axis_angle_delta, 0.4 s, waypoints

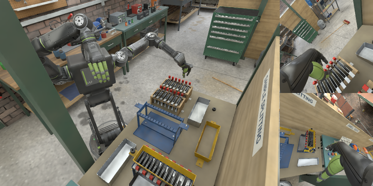R 426 10 625, 0 0 -100, 100 0 0, 96, tips 15 -12 123, 21 106 124, 4 106 125, -13 107 122, -28 104 102. L 238 713 242, -1 -1 -100, 20 -98 1, 14, tips 15 -27 124, 16 -67 125, 6 -44 74, -10 -40 66, -21 -39 59. Base. Camera 1046 -87 1024, -68 31 -67, 45 89 -5

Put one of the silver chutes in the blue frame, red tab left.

right position: 0.1 0.0 0.0; rotation: -0.92 0.38 0.04 0.1
left position: -0.9 7.2 -8.6; rotation: 0.03 0.00 1.00 18.5; gripper: 1.4; thumb: 0.1 0.1 0.0; index: 0.0 0.0 0.0; middle: 0.0 0.0 0.0; ring: 0.0 0.0 0.0; little: 0.0 0.0 0.0
base: 0.0 0.0 0.0
